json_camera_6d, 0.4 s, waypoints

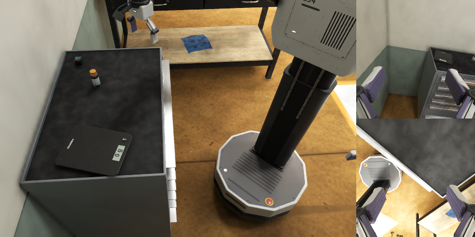R -124 -297 960, 0 63 78, -75 -51 42, 96. L 364 124 530, -99 11 0, -10 -84 54, 96. Camera 780, 0 -63 -78
{"right": {"position": [-0.124, -0.297, 0.960], "rotation": [-0.662, 0.584, -0.470, -0.749, -0.514, 0.418], "gripper": 0.096}, "left": {"position": [0.364, 0.124, 0.530], "rotation": [-0.063, -0.535, -0.842, -0.095, -0.837, 0.539], "gripper": 0.096}}

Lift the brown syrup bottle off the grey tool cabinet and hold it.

{"right": {"position": [-0.140, -0.287, 0.965], "rotation": [-0.684, 0.554, -0.475, -0.729, -0.521, 0.444], "gripper": 0.096}, "left": {"position": [0.232, 0.137, 0.623], "rotation": [-0.070, -0.574, -0.816, 0.080, -0.819, 0.569], "gripper": 0.096}}
